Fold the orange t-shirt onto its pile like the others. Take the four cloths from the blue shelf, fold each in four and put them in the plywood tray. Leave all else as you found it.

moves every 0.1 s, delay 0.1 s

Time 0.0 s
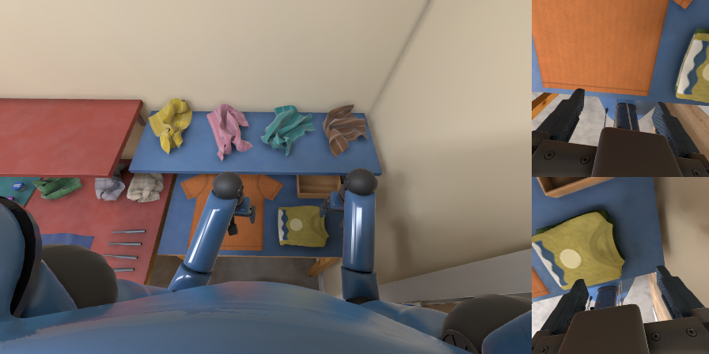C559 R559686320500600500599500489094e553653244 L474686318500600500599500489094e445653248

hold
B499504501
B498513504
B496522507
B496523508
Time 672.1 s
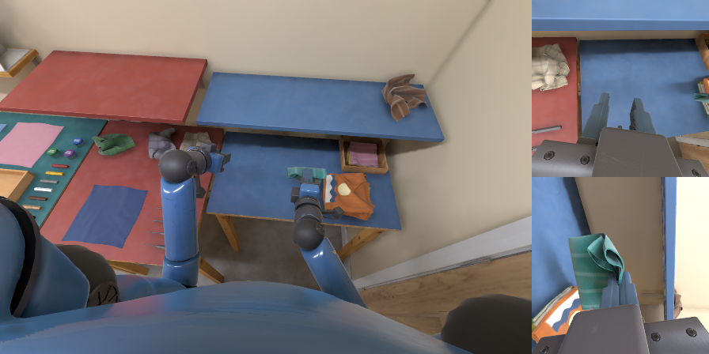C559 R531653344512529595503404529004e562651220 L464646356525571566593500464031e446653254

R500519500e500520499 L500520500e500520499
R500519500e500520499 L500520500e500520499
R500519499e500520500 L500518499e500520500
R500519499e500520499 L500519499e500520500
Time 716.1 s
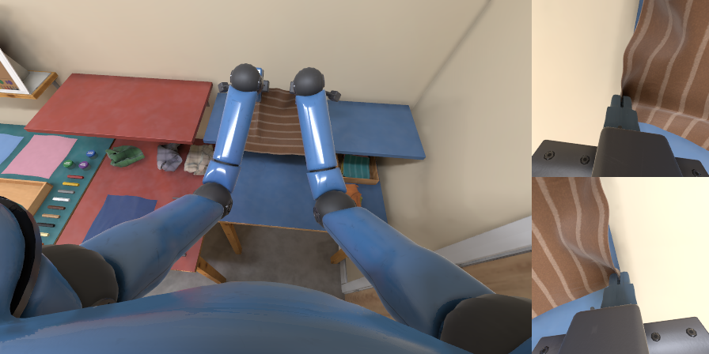C559 R531630413510568573509426567001e539627300 L492630417511568573491574433002e464630307

R501499510499500500500 L501498511500500501500
R501498510 L501498510
R501498510 L501498510
R500499506
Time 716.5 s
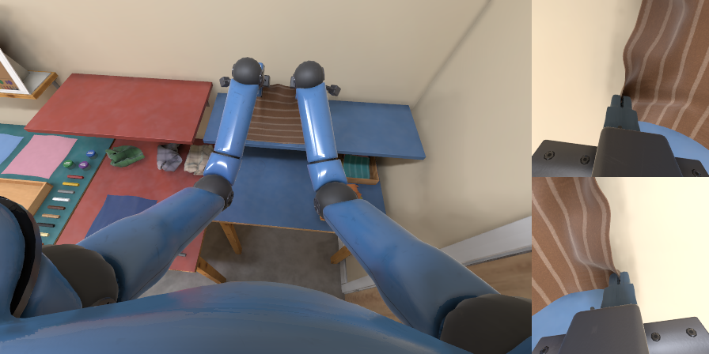C559 R531630419510568572509427568001e539622304 L493630423510568573490573433002e465625312

hold
hold
hold
hold
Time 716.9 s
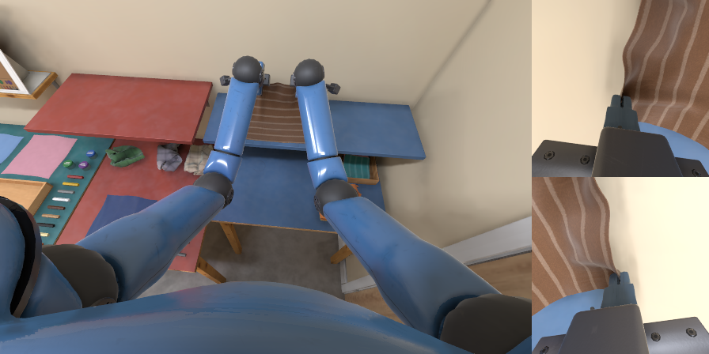C559 R531630419510568572509427568001e539622305 L493630423510568573490573433002e465625312

R500501495 L500501495
R499503490501500500500 L499503491501500500500
R499505487502500500500 L499505488
R499505486502500500500 L499505486501500500500
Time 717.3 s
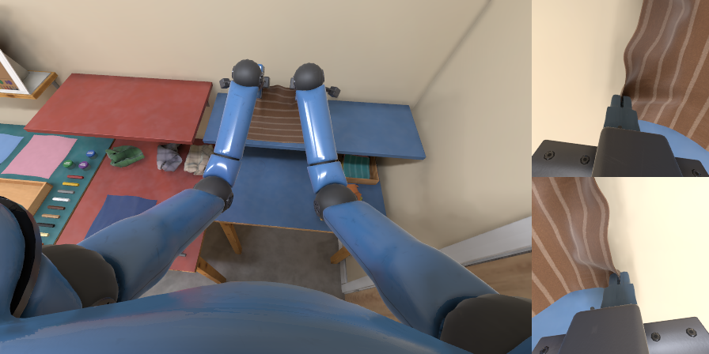C559 R531631415510567573509426566001e540625301 L492631420510567573490574433002e465628309

R499505486 L499505485502500500500
R499506485501500499500 L498505485
R498506485502500499500 L498506485501500500500
R498507484502500500500 L498507485502500500500
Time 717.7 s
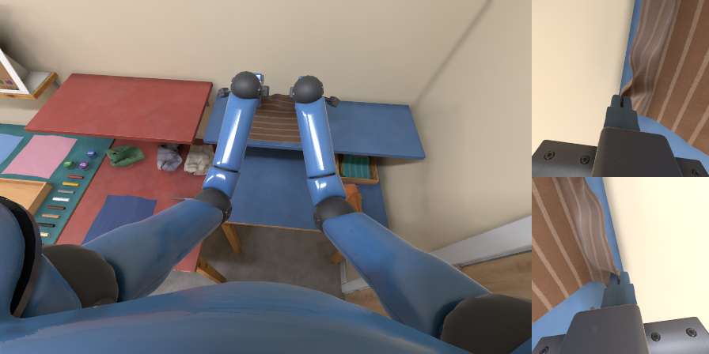C559 R530634409511565575509424565001e540631295 L492634413510566575491575435002e463633303

R498508483502500500500 L498508483503500500500
R498509481503500500500 L499509481503500499500
R498509479503500499500 L499509479503500499500
R498510478503500499500 L498509478503500500500
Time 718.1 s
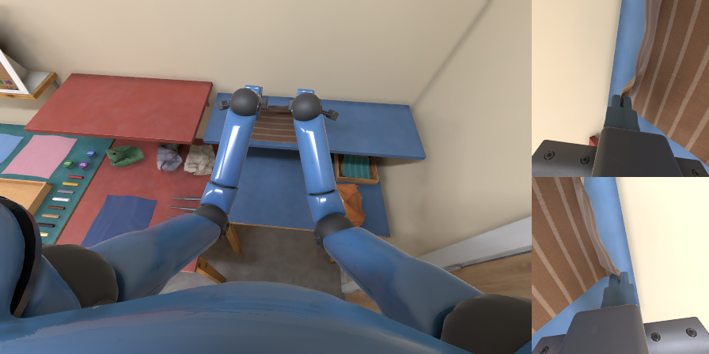C559 R530637402511562577509422562001e540636289 L491637406511563577491578438002e462638296

R498510479503500500500 L497510479503500500500
R498510481503500500500 L497510481503500500500
R498510483502500499500 L498509483503500500500
R498509484502500499500 L499509485
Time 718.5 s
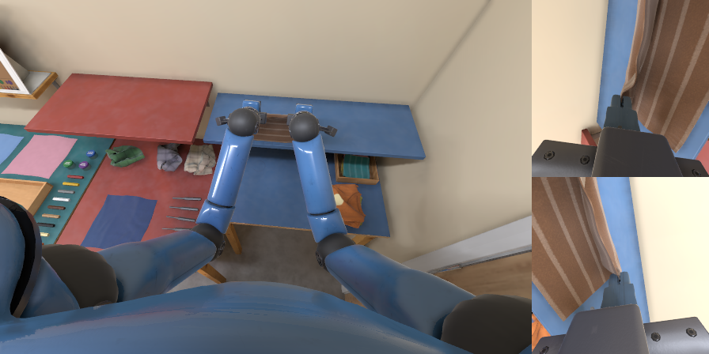C559 R529642392511559580508419558001e542643276 L490642397511559580492581442002e459645283

R499508486502500500500 L499508486502500499500
R499508487502500500500 L499508486502500499500
R499507487502500499500 L499507487503501500500
R499506488503500499500 L499507488
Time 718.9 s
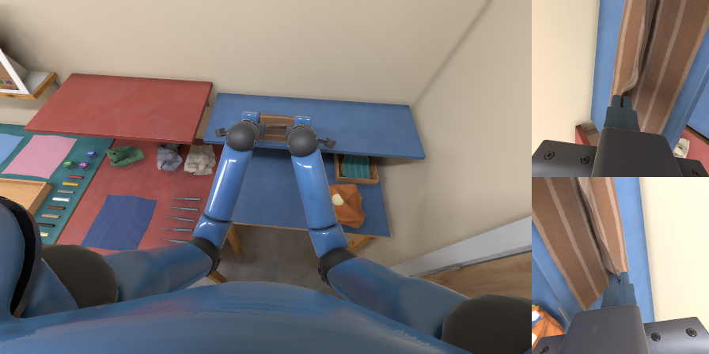C559 R528646386512556582508417555001e543647269 L489646390512556582492583445002e456649276

R499506489 L499506490502500500500
R499506490502500500500 L499506491
R499506492 L499506491502500500500
R499506492501500500500 L499505492502500500500
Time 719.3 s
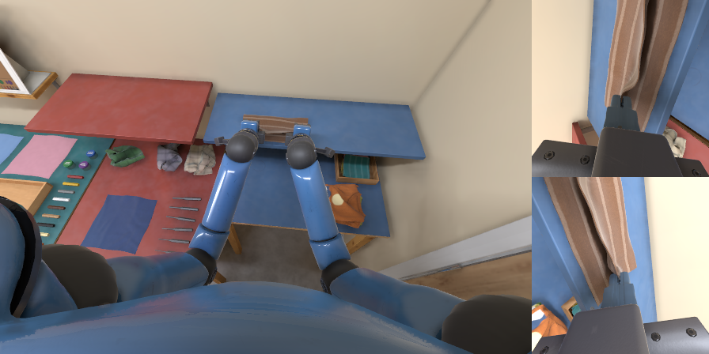C559 R528648382512553584508415553001e544649263 L489648386512554584492584447002e454650270

R499504493502500500500 L499505493502500500500
R499503494 L499503494
R499503496 L500502496
R500501499
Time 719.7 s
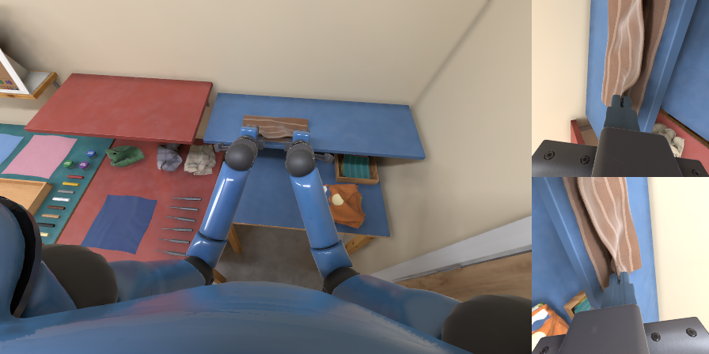C559 R527650379512552585508414551001e545650260 L489650384512552584492585448002e453651267

hold
hold
R502500499 L499501499501500499500
R503501497501501499500 L499501497
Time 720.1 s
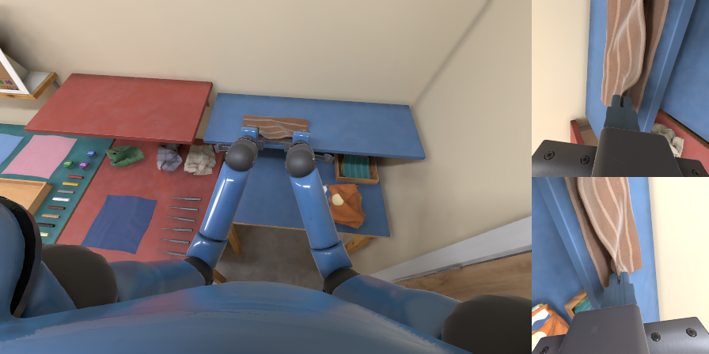C559 R527650379512552585508415551001e545650260 L489650383512552585492585448002e453651266

R503502496 L500501496
R503501496501501500500 L500501496501500500500
R503501497501501500500 L499502497
R503502497501501500500 L499502498501500500500
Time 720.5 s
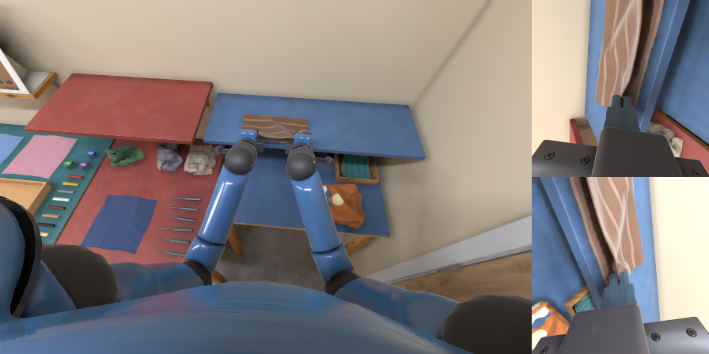C559 R529651378514551585508414550001e545650258 L488651382512551585493586450002e452652265

R503502497501501500500 L500501498
R503501497501501499500 L500501497501500500500
R502500498500501499500
R501500499
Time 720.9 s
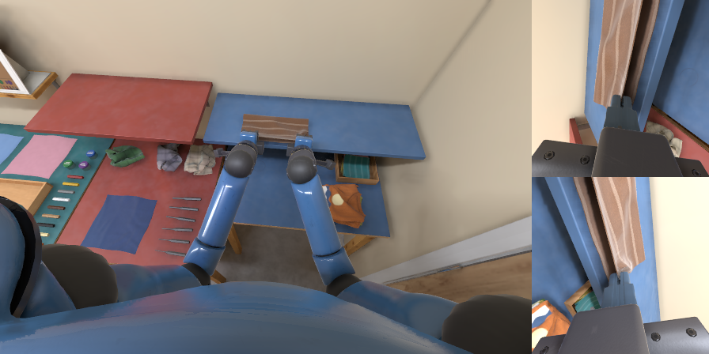C559 R530652377515550585508413549001e546651256 L488652381513550586493587451002e451652262

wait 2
L500500500
R500500500500500500510 L500500500500500500510
R500499500500500500507 L500499500500500500506
R500498500500500500512 L500498500500500500511
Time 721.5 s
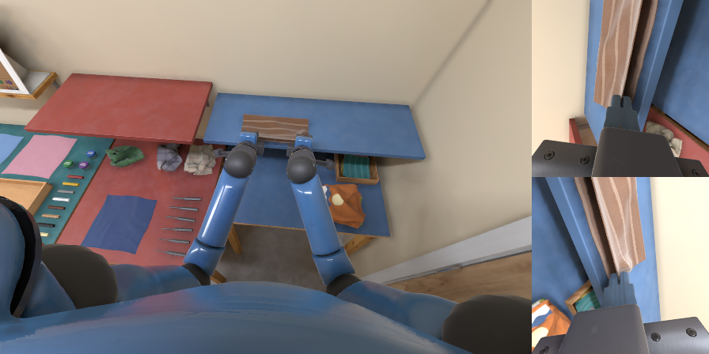C559 R530652377515550585508413549001e546651256 L488652381513550586493587451002e451652262

R500497500 L500497500
R500496500500500500508 L500497500500500500514
R500496501 L500497500
R500497500500500500510 L500496500500500500515
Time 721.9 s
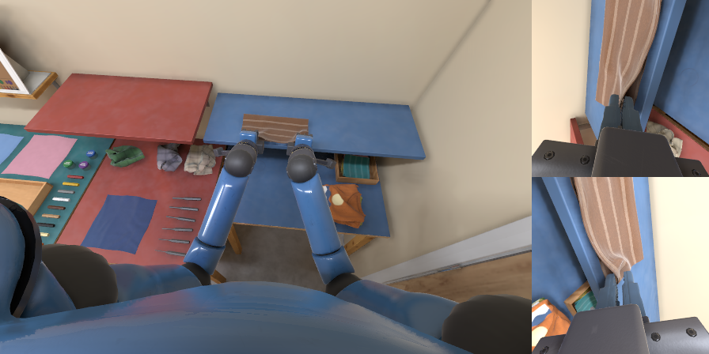C559 R530650377515550585508413549019e546651257 L488651381513550586493587450020e452652263

R499497497 L500497497
R499497494 L500497494
R499497490 L499497490
R499497488 L499498488
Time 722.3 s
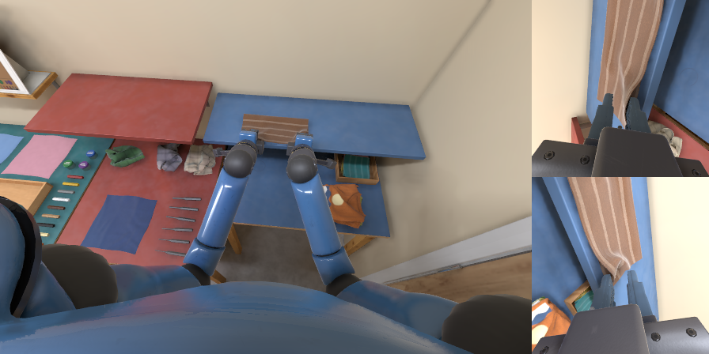C559 R530649375515550585508413549021e546651256 L488649379513550586493587451021e452652262

R500497487 L500497488499500500500
R501495488499500501503 L500495488497501499503
R503495488 L500494488497501499500
R505493488498500500505 L500493489497501500505
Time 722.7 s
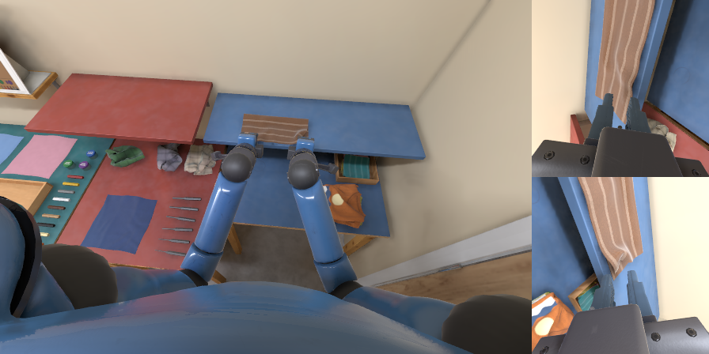C559 R530648370515551585509414550021e547652253 L488648374514552584494585448021e450652260

R506492488 L501492488497502500500
R506491488499501501500 L502491488497501499500
R504495492 L501494492
L500498498499500500500
